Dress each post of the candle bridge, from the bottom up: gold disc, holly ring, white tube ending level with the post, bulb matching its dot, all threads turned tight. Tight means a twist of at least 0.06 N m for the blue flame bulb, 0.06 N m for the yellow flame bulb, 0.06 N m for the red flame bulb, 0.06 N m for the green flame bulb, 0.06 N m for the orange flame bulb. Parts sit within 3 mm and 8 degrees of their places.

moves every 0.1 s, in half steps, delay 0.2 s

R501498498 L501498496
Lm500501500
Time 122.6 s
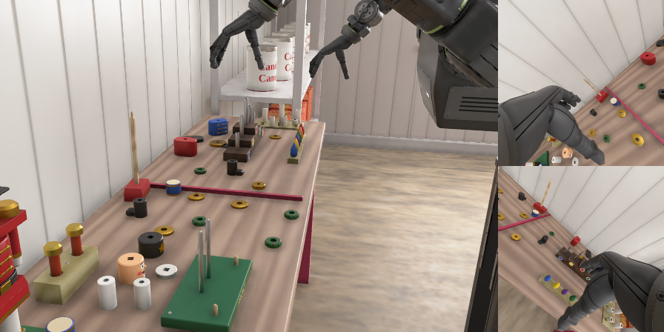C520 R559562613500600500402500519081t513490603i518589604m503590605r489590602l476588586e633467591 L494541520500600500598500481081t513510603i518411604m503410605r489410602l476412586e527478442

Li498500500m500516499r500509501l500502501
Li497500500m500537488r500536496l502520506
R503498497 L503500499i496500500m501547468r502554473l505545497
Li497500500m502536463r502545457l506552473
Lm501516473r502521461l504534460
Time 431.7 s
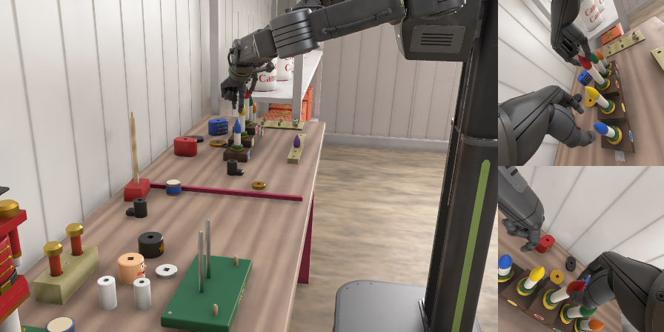C520 R498580647500600500404500528007t513526604i514553605m505537558r492533553l483533547e571501685 L492587614500600500538500407022t513485605i513437605m505464562r492466555l482468550e525525525

R503498497500558500500m500500497r500500498e466508470
R503498497500556500500t504513496r500500498l500500498
R503498499502552501500t505513496m500500498r500500498
R504498499502546501500t506515495i502483494m500501498l500501499e467498471
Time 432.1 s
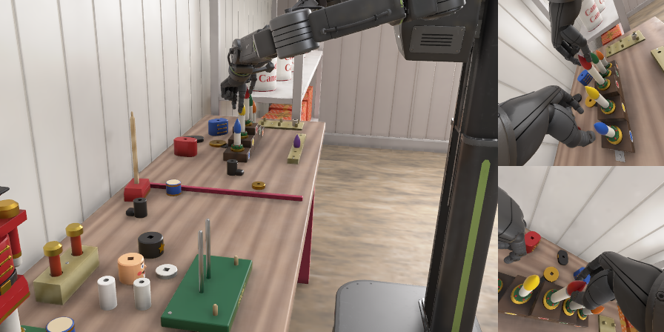C520 R498580647500600499414500552007t511526604i514553605m505537556r492533550l482533545e567503683 L492587614500600500538500407022t513485605i513437605m505464562r492466555l482468550e525525525

R504498499503532499500t506518494i502481493r499501499l500501499
Rt507521492i503478491
Rt507523491i503476489l500501499
R508500502500502500500t509526489i505473487r500501499
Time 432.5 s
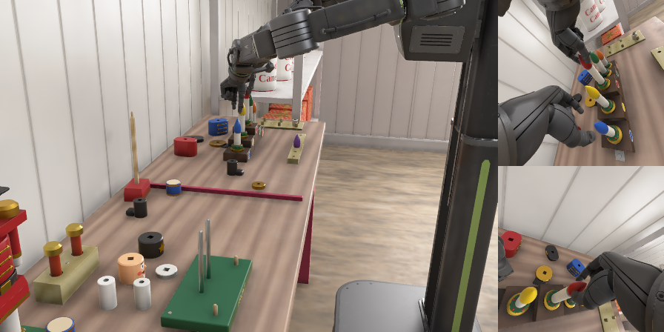C520 R498580646500600500432500573006t510527604i514553605m505538553r492534548l482534544e562502677 L491587614500600500538500407022t513485605i513437605m505464562r492466555l482468550e525525524

Rt510527488
Ri505473487r500501499
Rr500501499
hold
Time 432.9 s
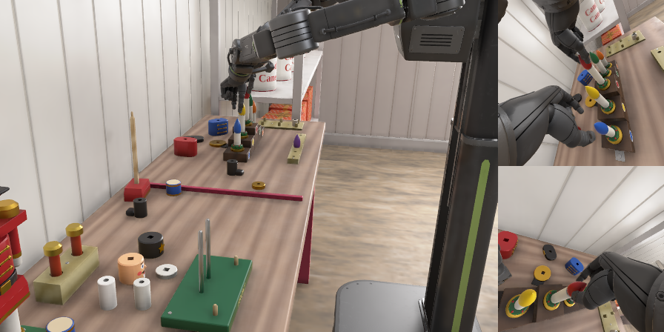C520 R498580647500600500433500575006t512527604i513553605m505538553r492535548l482535543e562502678 L492587614500600500538500407022t513485605i513437605m505464562r492466555l482468550e525525524

R499500496500506500500e490498492
R499500496500520500500e481490479 Le501502504
R501500496500530500500e473482468
R501500496500534500500e470476463
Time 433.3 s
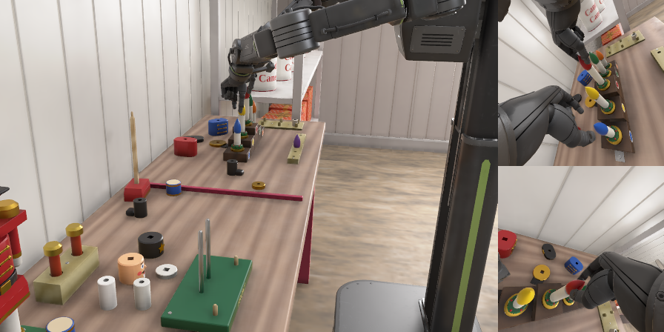C520 R498580647500600500434500576005t513527604i513552605m505538553r492535547l482535543e562502677 L492587615500600500538500407022t513485605i513437605m505464562r492466555l482468550e526525525

R501500496500528500500
hold
hold
hold
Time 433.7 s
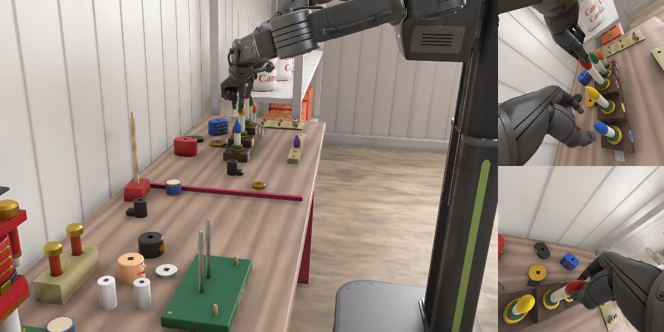C520 R498580647500600500448500586005t511527604i513552605m505538553r492535547l482535543e558499672 L492587614500600500538500407022t513485605i513437605m505464562r492466555l482468550e525525525

hold
R501500496498514499500e485494481
R501500496498526499500e478488470
R501500496500526500500
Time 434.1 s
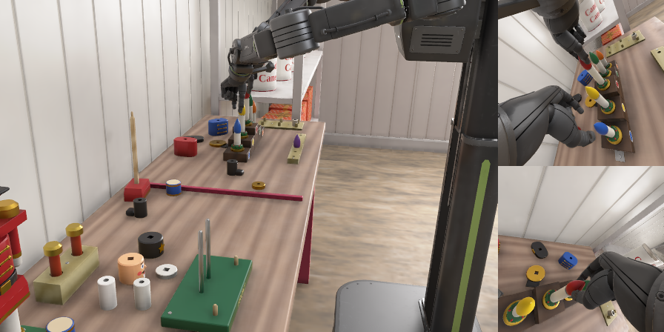C520 R498580647500600500450500587005t511527604i513552605m505538553r492535547l482535543e558499672 L492587614500600500538500407022t513485605i513437605m505464562r492466555l482468550e525525524

hold
hold
Rt511526488r500501500
hold
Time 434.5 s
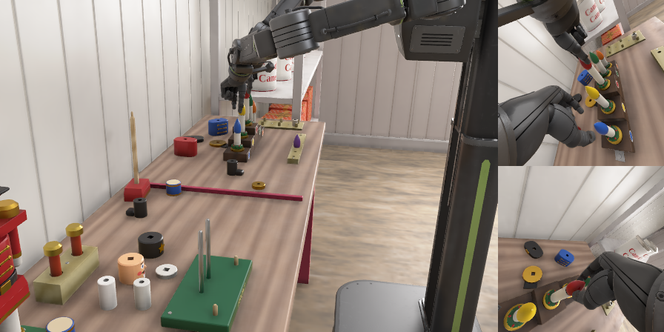C520 R498580647499600500461500592005t509528603i513552605m505538553r492535547l482535543e556497669 L491587614500600500538500407022t513485605i513437605m505464562r492466555l482468550e526525525

hold
Rt506514495i502486495e493494489 L511490491t500499500
R501498498t499500500i500499500r500499500 L520482483
Rt500499500i500501500 L535466471
Rt500499500i500502500 L546456462
